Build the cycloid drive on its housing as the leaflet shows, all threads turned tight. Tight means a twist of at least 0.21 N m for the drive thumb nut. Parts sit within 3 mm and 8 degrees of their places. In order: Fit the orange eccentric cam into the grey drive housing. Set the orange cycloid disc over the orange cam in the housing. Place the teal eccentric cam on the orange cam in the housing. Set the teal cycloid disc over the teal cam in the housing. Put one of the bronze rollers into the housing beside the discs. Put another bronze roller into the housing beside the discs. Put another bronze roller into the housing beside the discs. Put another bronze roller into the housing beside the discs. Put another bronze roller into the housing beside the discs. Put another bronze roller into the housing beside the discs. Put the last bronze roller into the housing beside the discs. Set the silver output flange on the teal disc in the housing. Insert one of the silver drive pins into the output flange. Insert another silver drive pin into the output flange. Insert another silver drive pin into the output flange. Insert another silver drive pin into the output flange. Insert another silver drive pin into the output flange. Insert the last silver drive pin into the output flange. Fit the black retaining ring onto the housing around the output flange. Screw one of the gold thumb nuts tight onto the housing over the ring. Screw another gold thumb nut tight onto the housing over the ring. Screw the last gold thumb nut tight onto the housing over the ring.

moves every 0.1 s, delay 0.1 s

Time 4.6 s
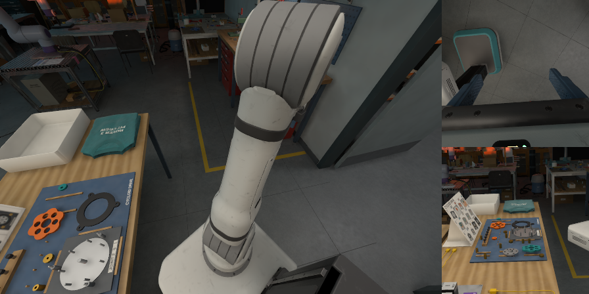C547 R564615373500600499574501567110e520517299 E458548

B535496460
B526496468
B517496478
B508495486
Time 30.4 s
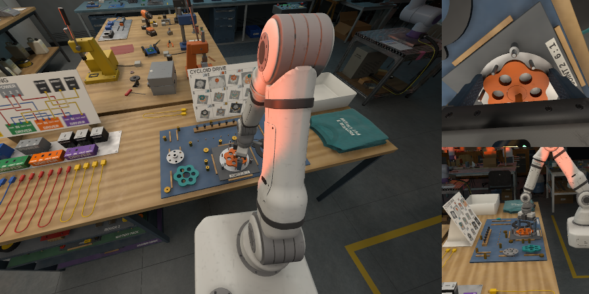C552 R526671363500600500474500403107e529528323 E494552

hold
R501500499
R503499499
R504498499
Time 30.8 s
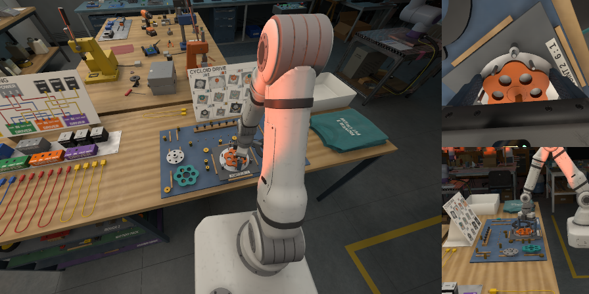C552 R526672362500600499474499404110e529529323 E494552

R503497499
R501495499
R500492500
R500491500
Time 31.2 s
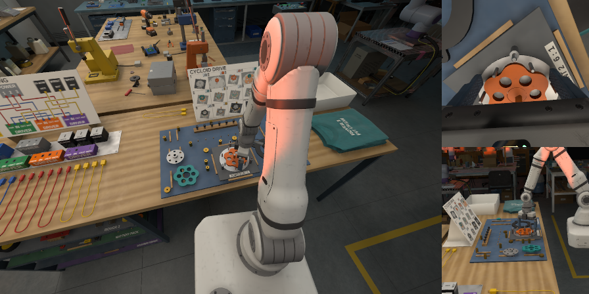C552 R527671362500600500474500403110e530528321 E494552

R500492500
R500495500
hold
hold
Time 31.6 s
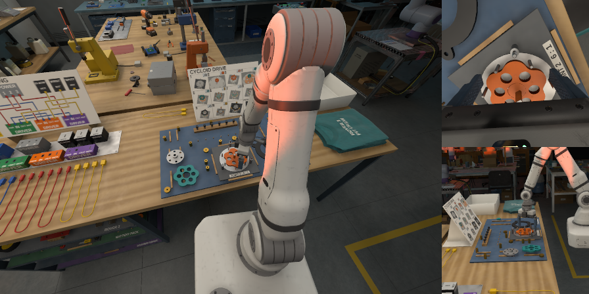C552 R527667362500600500474500403110e530526319 E494552

R499496500500500500460
R500490500500500500460
R502483502500500500460
R506479506500499500500
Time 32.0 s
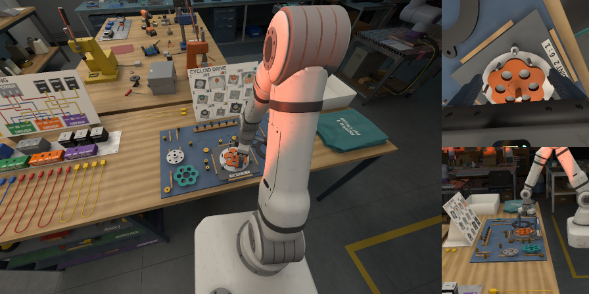C552 R527665362500600500474500403105e530525317 E494552

R514481516500497500460
R523487526500495500460
R531494536500494500462
R536498543500493500500
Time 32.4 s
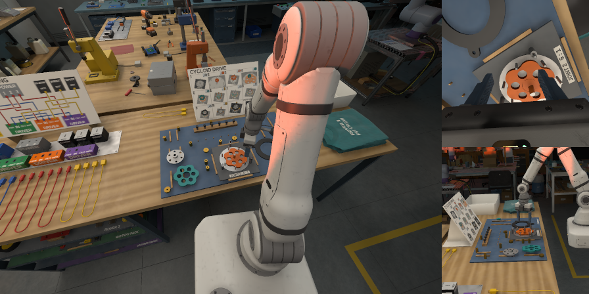C552 R534658371500600500479500402069e533524314 E494552

R538500545500492500500
R538500545500492501500
R538500545500492500500
R538500545501492500500
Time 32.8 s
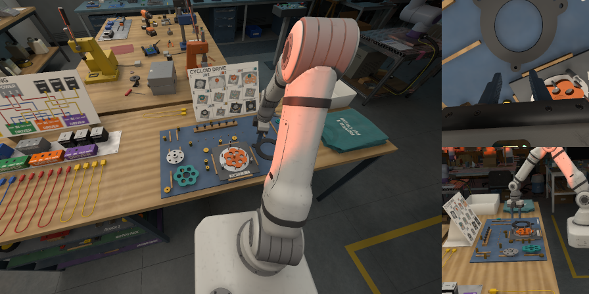C552 R550658390499600499490499400044e541530325 E494552

R538500544501492500500
R538500544500492500500
R538501545500492500500
R538503545500492500500
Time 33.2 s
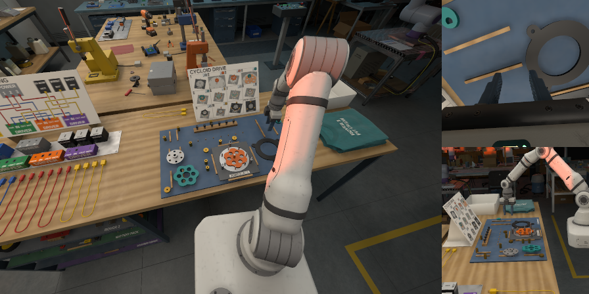C552 R566658409498600499502499400044e549540336 E494552

R538508544501492500500
R537514543501493500500
R532520538500494500500
R525524531500495500500
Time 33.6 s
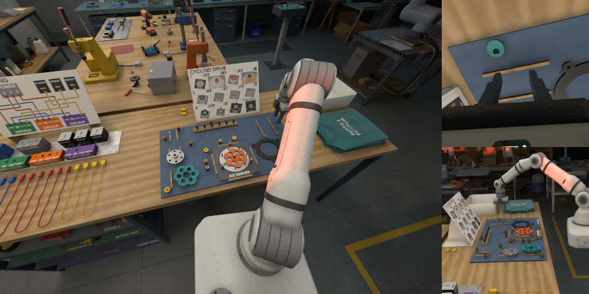C552 R582662428498600498513499401044e558557349 E494552

R516520519501496500500
R508512509
R502505503
R500501501
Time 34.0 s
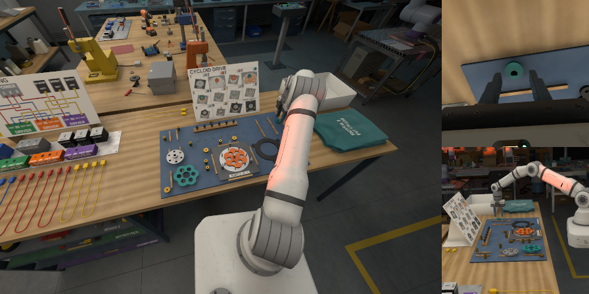C552 R588670435497600499518499402044e563571356 E494552

hold
hold
hold
hold
R500506500500500498500
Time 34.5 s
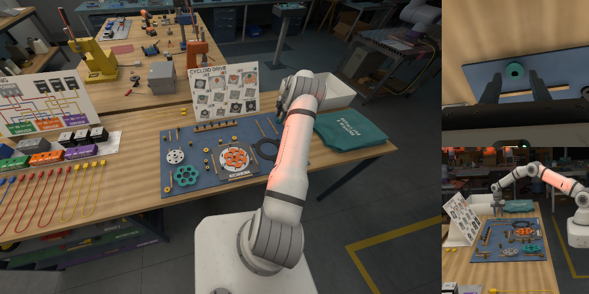C552 R588670435498600499518499402044e563572356 E494552

R501512501501500497500
R501514501
R501511500500500499500
hold
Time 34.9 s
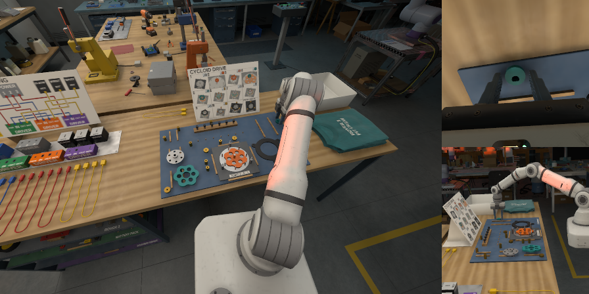C552 R588675436500600499518499402044e562573356 E494552

R500501500
R500500500
hold
R500500500500500500460
R500499500500500500460
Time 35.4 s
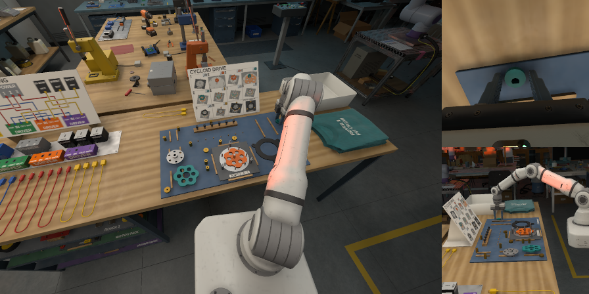C552 R588676436501600499518499402044e562574357 E494552

R500499500500500500460
R500500500500500500461
hold
hold
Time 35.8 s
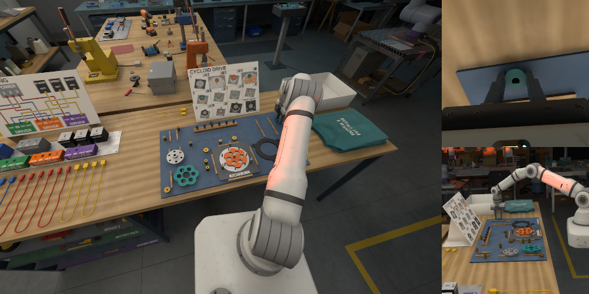C552 R588675436501600499518499402033e562574357 E494552

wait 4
R500496500
R499490499500499500500
R495480495500494500500
R489473489500487500500
R480472480500476500500
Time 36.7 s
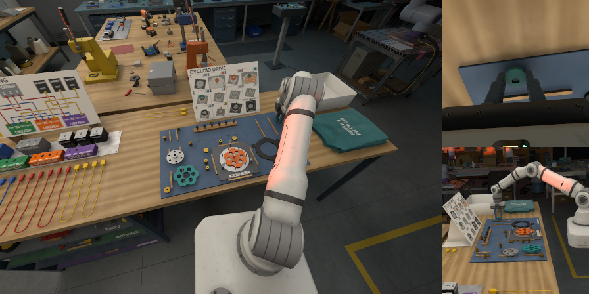C552 R587671435501600499522499402033e562571355 E494552

R473475473500465500500
R467483468499459500500
R465491465499456500500
R464497464499454500500
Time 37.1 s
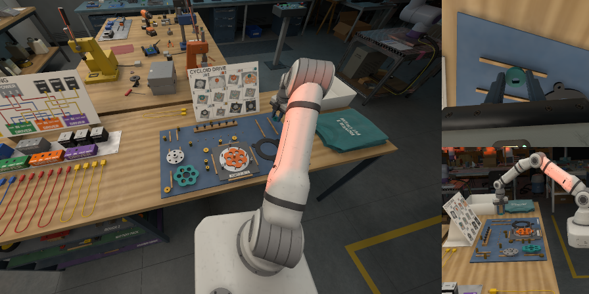C552 R577661425501600500563499423033e555554347 E494552

R464499464499454500500
R464500465499454500500
R464500465499454500500
R464499465500454500500
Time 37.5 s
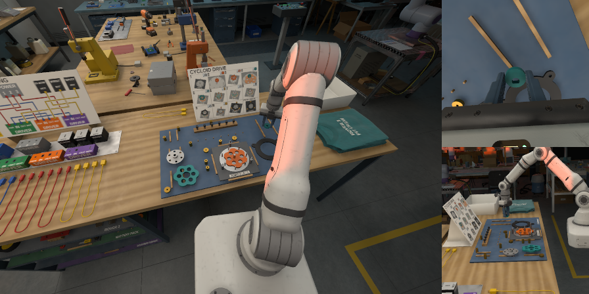C552 R562661409501600500598499480033e547542339 E494552

R464499465500454500500
R464499464499454500500
R464500465499454500500
R463500465499454501500
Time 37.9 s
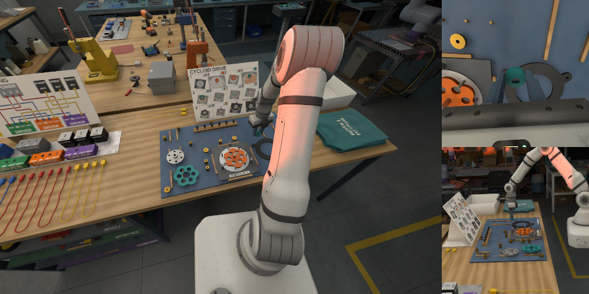C552 R546660394501600500589499546033e540533330 E494552

R463500465499454501500
R464500465500454500500
R464500465500454500500
R466499466499457500500
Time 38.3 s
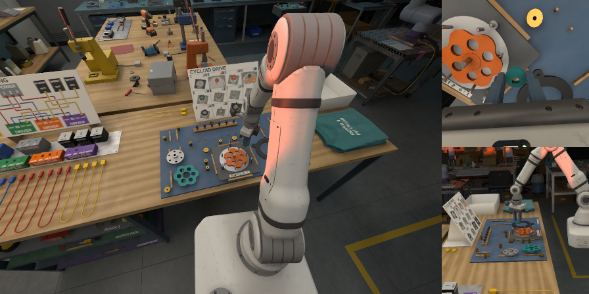C552 R531660379501600500539500592033e532528321 E494552

R469500470499461501500
R477502477500470501500
R485503485500480500500
R492503493500490500500
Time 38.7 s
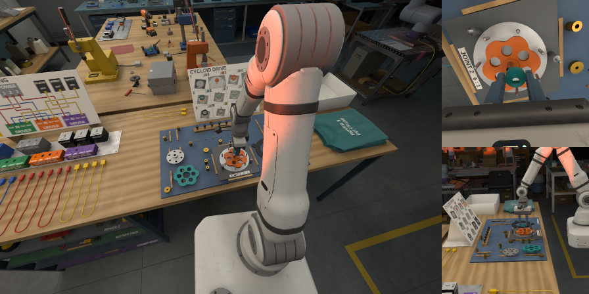C552 R518660366500600500484500599033e526524315 E494552

R497503498
hold
hold
hold
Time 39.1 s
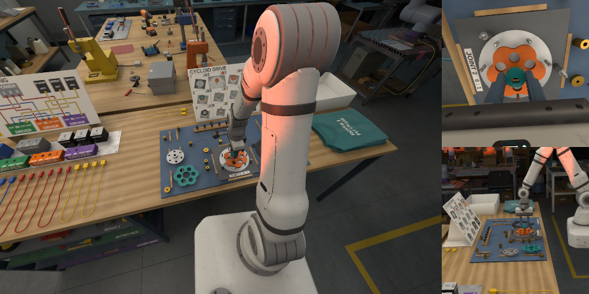C552 R516662364500600500475500597033e525524314 E494552

R500501500
R500503500
R500504500
R500504500
R500503500
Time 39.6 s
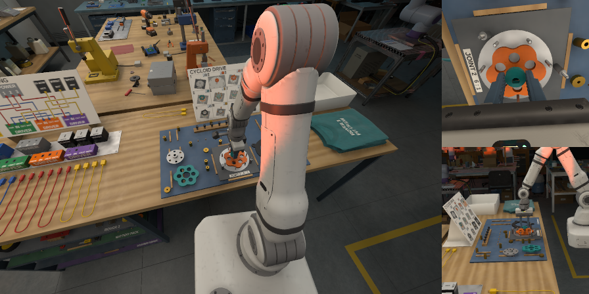C552 R516663364500600500475500597033e525525315 E494552

R500503500
hold
hold
hold
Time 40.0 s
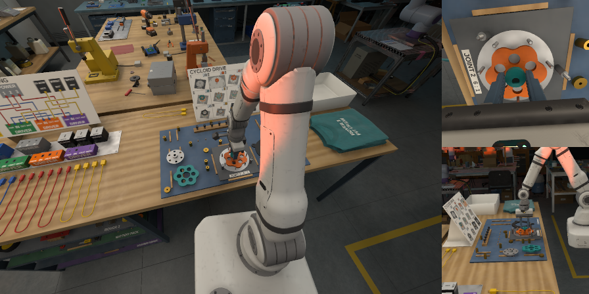C552 R516664364500600500475500597033e525525316 E494552

R500503500
R500508500
R500510500
R500510499
R500509499
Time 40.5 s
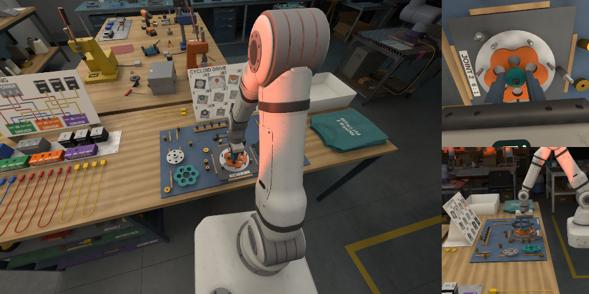C552 R516667364500600500475500597033e524527319 E494552

R500507500
hold
hold
R500502500500500500511
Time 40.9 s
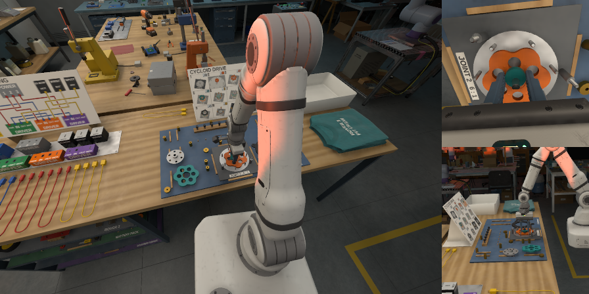C552 R516669364500600500475500597033e524528321 E494552

hold
hold
hold
hold
hold
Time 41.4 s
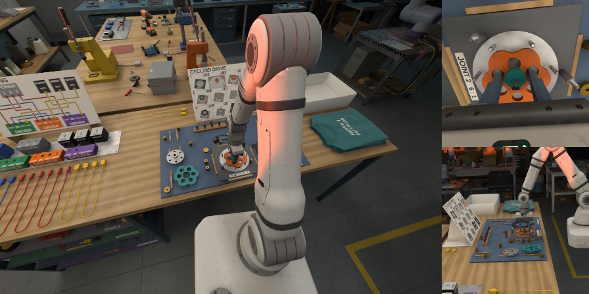C552 R516669364500600500475501597044e524528321 E494552

hold
R500498500
R500495500
R500492500
R500491500
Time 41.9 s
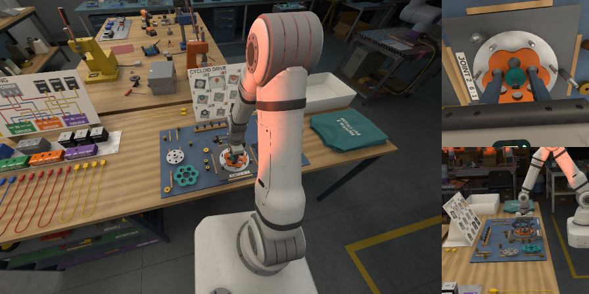C552 R516669364500600500475500597044e524528320 E494552

R500491500
R500493500
hold
hold
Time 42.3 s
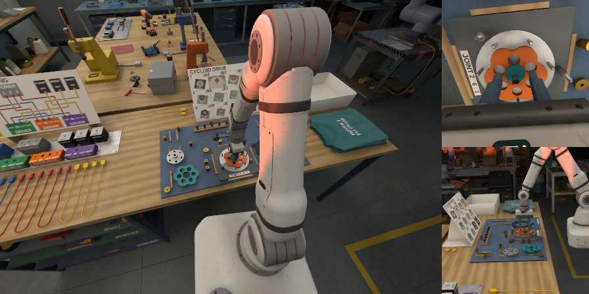C552 R516665364500600500475500597044e525526317 E494552

hold
R500496500500500500540
R499491499500500500540
R492486497500499501540
R483483493499499501540
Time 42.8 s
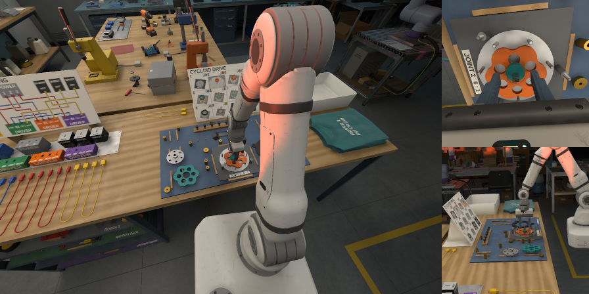C552 R516663364500600500475500597053e525525316 E494552

R469486488499499501540
R457492484500499502539
R449497480499499503500
R446498479499498504500
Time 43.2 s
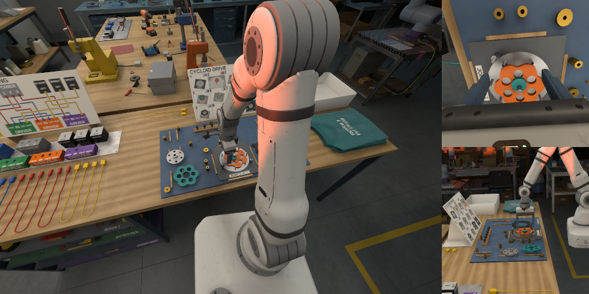C552 R504658359499600499473500596089e521522309 E494552

R444499478499498504500
R444501478499498503500
R444505478499498503500
R444510479499499504500
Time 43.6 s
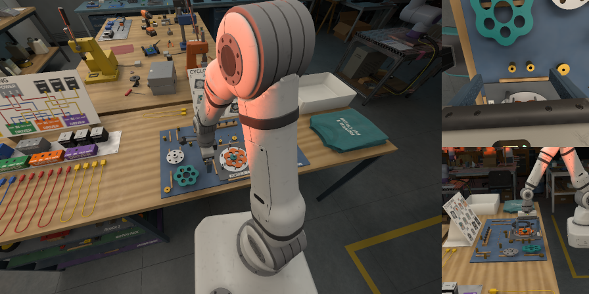C552 R481657350495600498471500596110e512522305 E494552

R448516480499499504500
R453520482499499503500
R465518486499499502500
R478512492
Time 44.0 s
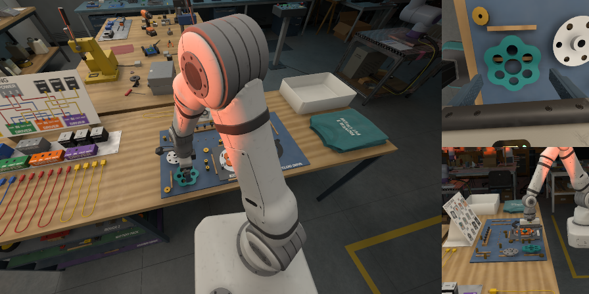C552 R459664341491600497469500595110e499527306 E494552

R490506496
hold
hold
hold
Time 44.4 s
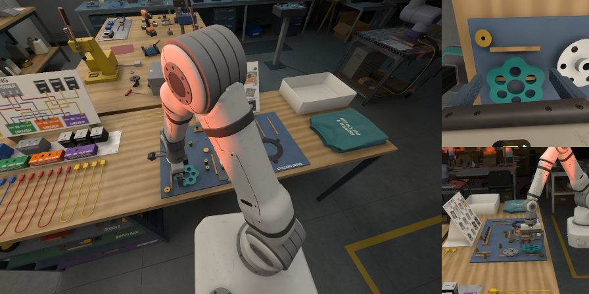C552 R453667339490599496469500595110e494529307 E494552

R497506499500503501500
R495511498499505501500
R497513499499504500500
R499511500
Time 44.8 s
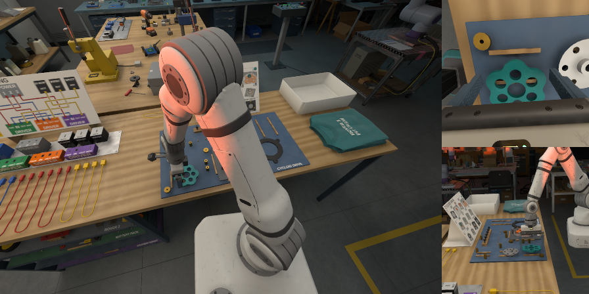C552 R452669339489599496472501596110e493530308 E494552

R502507500
R503503501
hold
hold
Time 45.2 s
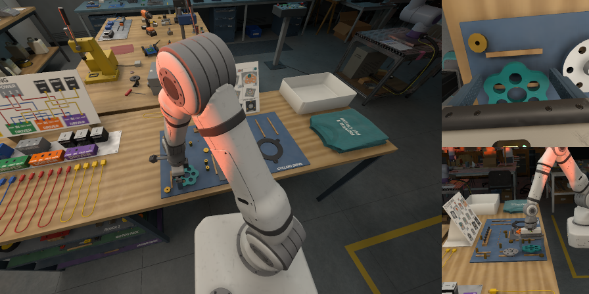C552 R452673339489599496474501596110e491532310 E494552

hold
R500499500500500500460
R500499500500500500460
R500500500500500500460
